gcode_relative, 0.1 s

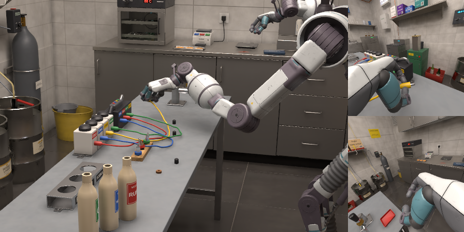R 600 -424 1186, 48 43 -76, 67 -74 0, 14, tips 24 34 133, 26 82 135, 9 54 92. L 927 197 885, 53 -2 -85, -37 -91 -21, 2, tips 23 -41 133, 27 -71 135, 9 -56 78. Base. Camera -393 2462 1586, 44 -85 -28, -89 -46 1

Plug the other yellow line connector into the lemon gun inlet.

T1 G91 G1 X0.0 Y0.0 Z0.0 A0.0 B0.0 C0.0 S13.8
T2 G91 G1 X0.4 Y3.0 Z0.4 A0.8 B-0.4 C4.0 S0.0
